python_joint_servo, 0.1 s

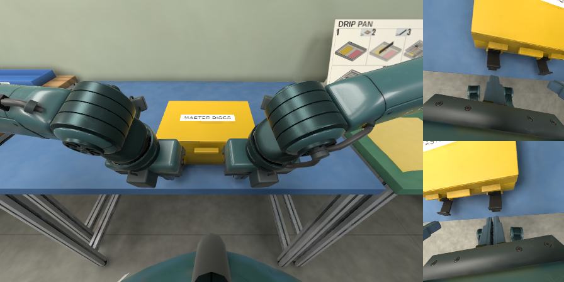R joints 118 34 -103 138 -96 71 -80, 341 -62 887, 37 15 -92, 12 -99 -12, 3. L joints 103 42 -90 140 81 -83 94, 341 90 884, 36 -15 -92, -12 -99 11, 0. Torso joints 249. Base. Head 0 42. Camera 113 0 1183, 74 0 -67, 0 -100 0
right.servo_j([2.065, 0.593, -1.801, 2.401, -1.670, 1.238, -1.399])
right.gripper.move(0.003)
left.servo_j([1.806, 0.727, -1.567, 2.439, 1.419, -1.447, 1.642])
left.gripper.move(0.000)
torso.move(0.249)
base.move(0.000, 0.000, 0.000)
head.move(0.000, 0.732)

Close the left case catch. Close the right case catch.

right.gripper.move(0.000)
left.servo_j([1.805, 0.728, -1.566, 2.440, 1.420, -1.446, 1.641])
head.move(0.000, 0.731)
